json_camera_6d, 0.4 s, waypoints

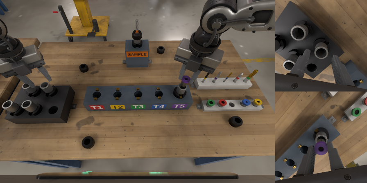R 166 -47 453, 0 54 84, 87 42 -27, 26. L -350 -39 483, 0 54 84, 86 -43 28, 47. Base. Head 0 57. Camera 518, 0 -54 -84
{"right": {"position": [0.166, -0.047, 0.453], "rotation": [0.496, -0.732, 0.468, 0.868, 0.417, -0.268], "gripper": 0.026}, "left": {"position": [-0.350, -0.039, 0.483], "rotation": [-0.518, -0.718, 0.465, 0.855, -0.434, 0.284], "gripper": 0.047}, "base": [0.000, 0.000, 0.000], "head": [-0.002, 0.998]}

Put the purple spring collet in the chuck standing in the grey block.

{"right": {"position": [0.166, -0.031, 0.479], "rotation": [0.490, -0.731, 0.475, 0.871, 0.411, -0.268], "gripper": 0.000}, "left": {"position": [-0.350, -0.019, 0.517], "rotation": [-0.520, -0.719, 0.461, 0.854, -0.435, 0.284], "gripper": 0.047}, "base": [0.000, 0.000, 0.000], "head": [-0.001, 0.997]}
